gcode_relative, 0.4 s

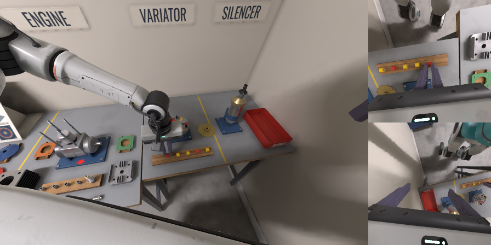R 372 -347 1173, 0 0 -100, 0 100 0, 128. L 370 133 864, 1 0 -100, -37 93 0, 12. Base. Head 11 49. Camera 146 15 1336, 64 13 -76, 20 -98 0

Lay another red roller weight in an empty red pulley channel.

T2 G91 G1 X46.1 Y-4.5 Z49.5 A0.0 B0.2 C-12.4 S8.0
